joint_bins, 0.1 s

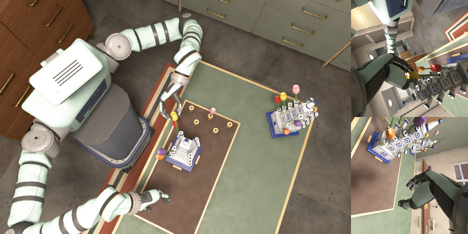R joints 107 81 -66 110 113 -73 12, 552 -190 204, 36 -21 -91, 50 87 0, 41, tips 12 12 105, 18 66 106, 3 66 105. L joints 73 71 -20 121 139 -70 -65, 446 96 242, 65 -54 -54, 66 75 4, 17, tips 12 -24 104, 18 -55 105, 3 -53 105. Torso joints 148. Base. Camera 590 -129 1102, -15 25 -96, 86 52 0

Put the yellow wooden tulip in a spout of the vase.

128 128 128 128 128 128 128 130 128 128 128 128 128 128 128 128 128 128 127 127 128 127 128 128 8 128 128 128 128 128 128 128 128 128 128 128 128 128
